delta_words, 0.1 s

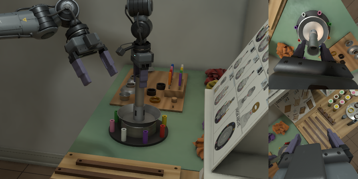R -90 364 950, 49 77 -42, -65 0 -76, 94. L 36 503 1260, 0 100 0, -34 0 94, 52. Camera 1561, 1 39 92, 100 -2 0

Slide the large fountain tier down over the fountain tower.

R right 0 L up 10 tipaway 0
